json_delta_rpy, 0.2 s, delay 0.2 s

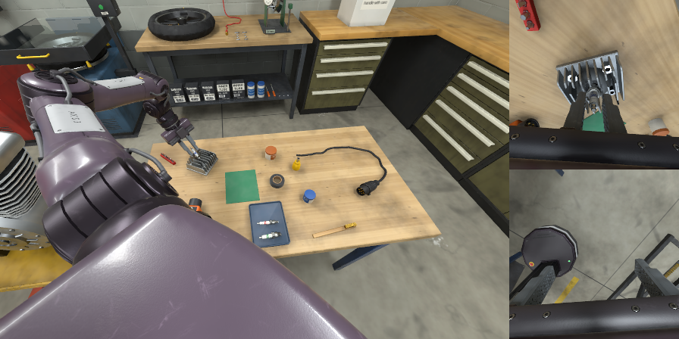R 299 -463 287, 0 0 -100, 0 -100 0, 110. L 326 610 78, 15 -40 -90, 99 6 14, 22. Base. Head 43 53. Camera 107 52 658, 44 41 -80, 69 -73 0

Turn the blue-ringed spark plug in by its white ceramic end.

{"left": {"grip": 0.01}}
